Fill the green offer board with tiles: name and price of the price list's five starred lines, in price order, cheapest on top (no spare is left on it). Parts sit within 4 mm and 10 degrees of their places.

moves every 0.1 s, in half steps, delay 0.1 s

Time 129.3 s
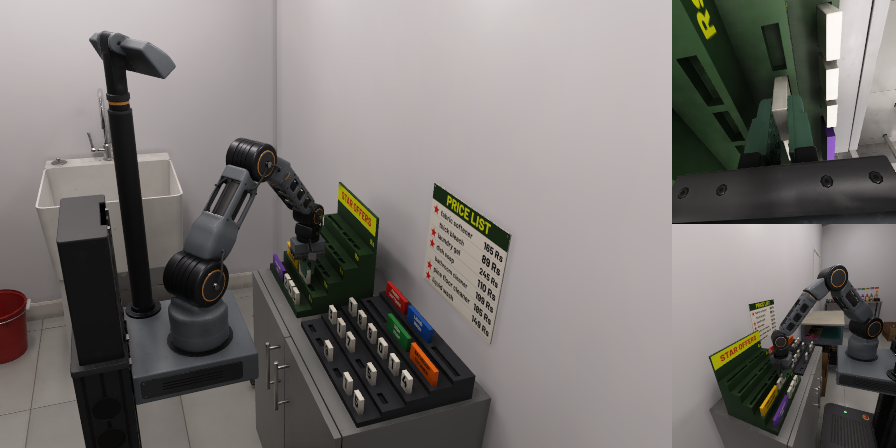C525 R482725636500600501406500466011e448616584

R500506500
hold
hold
R500502500500500500514
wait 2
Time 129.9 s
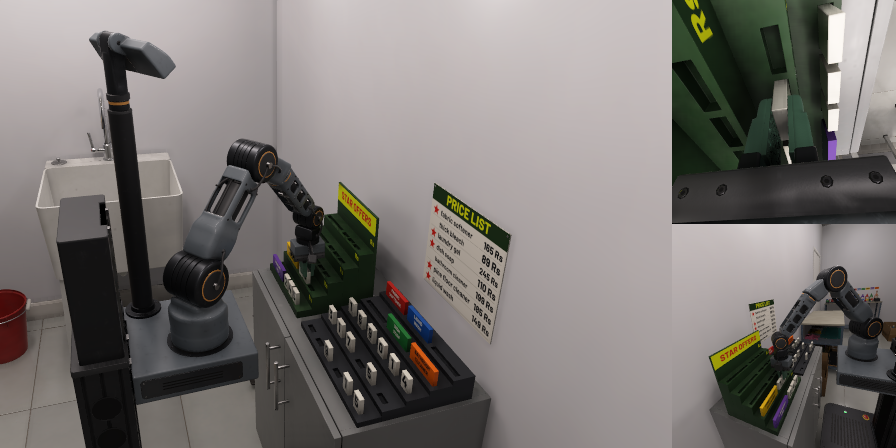C525 R482726636500600501406501466011e448617584

hold
hold
hold
R500488500
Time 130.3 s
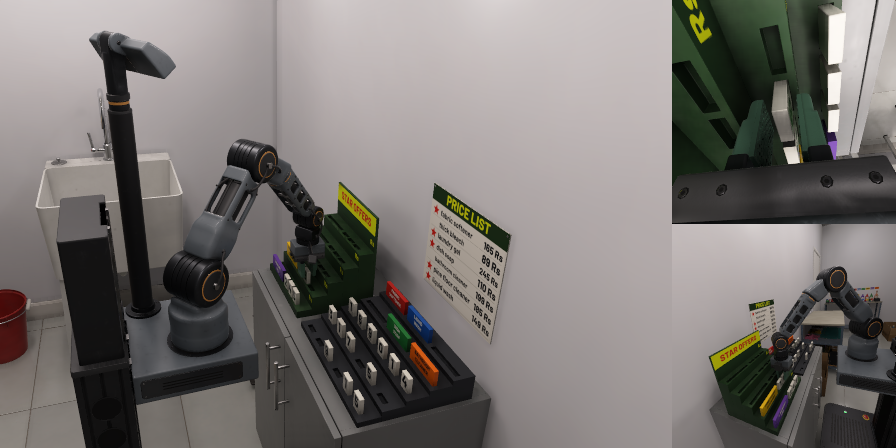C525 R482726636500600501406500466025e448617584

R500472500
R504460483
R511454458
R517460432
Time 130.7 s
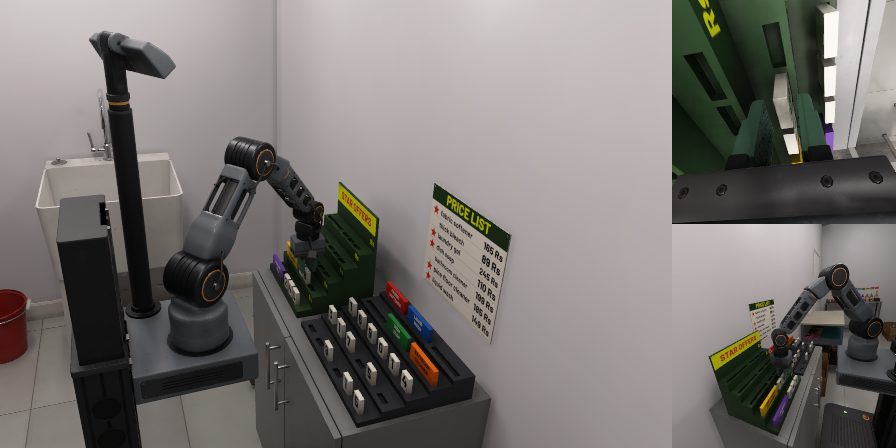C525 R482720634500600501406501466025e446612579

R522476414
R526490402
R526498400
R525502401
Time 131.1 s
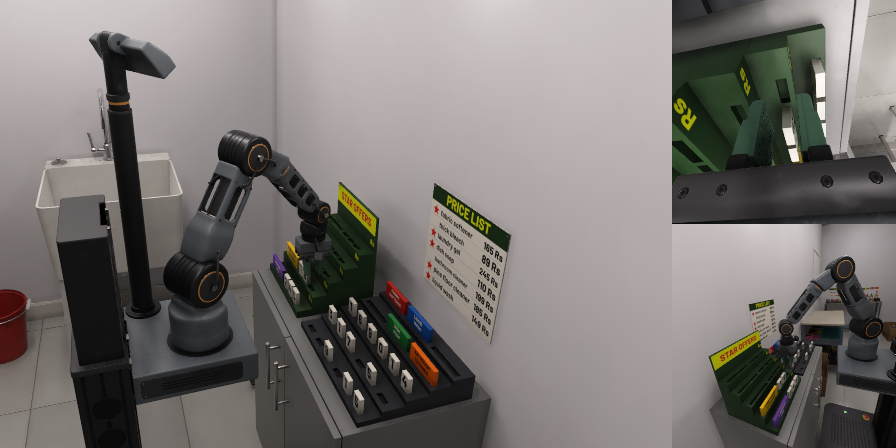C525 R489715612500600501406500466025e445606567

R526504400
R526506400
R526506400
R526506400
